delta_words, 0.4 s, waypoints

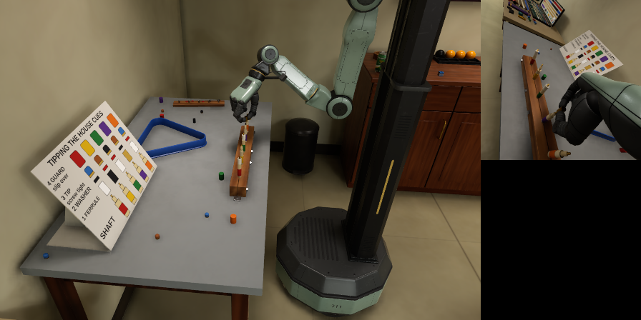R 22 632 1223, -3 100 -2, -74 -3 -67, 1, tips 22 41 128, 25 67 131, 8 54 76, -13 51 67. Base. Camera 767, 0 55 83, 100 -1 0

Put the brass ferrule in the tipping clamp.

R down 6 near 2 close 1t501504498i501495498m500500500r500500500 B500500500
